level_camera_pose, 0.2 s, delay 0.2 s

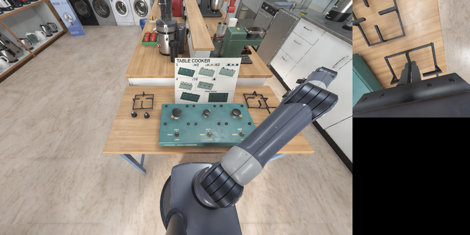R 651 551 454, 0 100 1, 100 0 -3, 5. Base. Head 0 55. Camera 656, 0 82 57, 100 0 0
R663638364500600501600500497005 B500500500 E500500

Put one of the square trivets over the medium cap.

R643630365500600501600500498000
